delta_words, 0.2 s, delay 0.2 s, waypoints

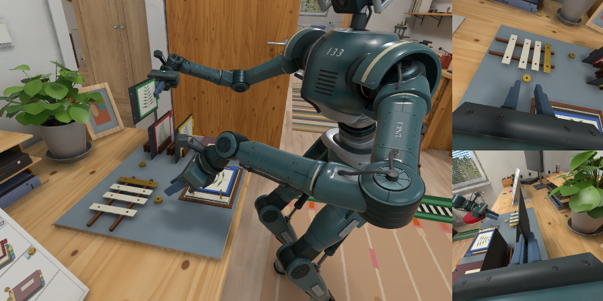R -255 282 929, -21 35 -91, -97 -1 22, 4. L -126 410 542, -71 68 17, 23 -1 97, 29. Base. Camera 1255, 1 48 88, 100 -3 0

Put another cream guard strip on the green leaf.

R up 11 tipaway 0 close 4 L left 51 down 2 near 15 tipnear 1 B500500500
